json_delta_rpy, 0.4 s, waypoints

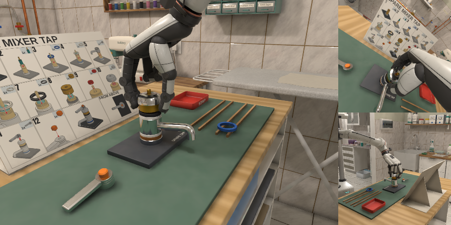R 601 357 121, -1 1 -100, 98 21 -1, 53, tips 22 29 177, 34 103 178, 9 103 178, -14 57 93, -30 56 84. Camera 181 697 296, 68 -65 -35, -69 -72 -2

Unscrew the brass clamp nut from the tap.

{"arm": {"position": {"x": 0.8, "y": 0.6, "z": -0.5}, "rotation": {"roll": -1.0, "pitch": -0.7, "yaw": -34.5}, "thumb": {"thumb_x": 0.0, "thumb_y": 0.1, "thumb_z": 0.0}, "index": {"index_x": 0.4, "index_y": 0.7, "index_z": 0.0}, "ring": {"ring_x": -0.1, "ring_y": -0.6, "ring_z": -1.3}, "little": {"little_x": 0.1, "little_y": 0.1, "little_z": -0.6}}}
